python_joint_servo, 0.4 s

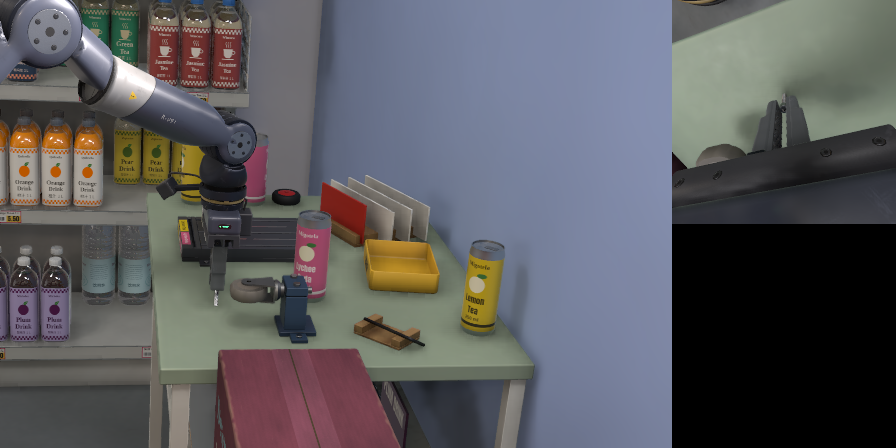R joints -5 57 59 0 65 25, 633 46 43, -2 0 -100, 36 93 -1, 8. Torso joints 515. Base. Camera -78 -1360 712, 51 79 -34, 85 -52 8
arm.servo_j([-0.079, 0.999, 1.029, 0.001, 1.132, 0.444])
arm.gripper.move(0.008)
torso.move(0.515)
base.move(0.000, 0.000, 0.000)

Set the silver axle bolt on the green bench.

arm.servo_j([-0.080, 1.000, 1.027, 0.001, 1.134, 0.445])
arm.gripper.move(0.024)
